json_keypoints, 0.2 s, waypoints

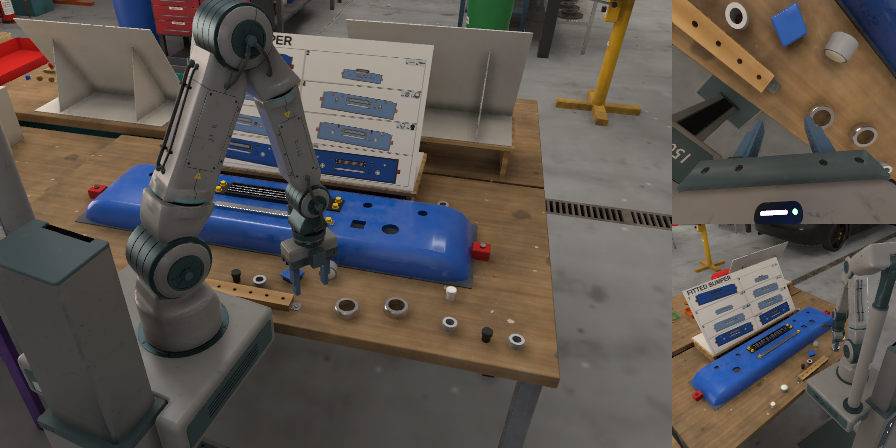R 311 -138 92, 0 0 -100, 82 -58 0, 58. Base. Camera -502 -561 890, 75 33 -57, 41 -91 0
{"arm": {"points": [310.9, -137.7, 212.5, 279.2, -115.4, 92.5, 342.4, -160.3, 92.5]}, "base": [0.0, 0.0, 0.000]}

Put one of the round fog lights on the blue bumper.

{"arm": {"points": [312.0, -138.4, 212.3, 280.9, -115.1, 92.3, 344.0, -160.3, 92.3]}, "base": [-0.2, 0.0, 0.000]}
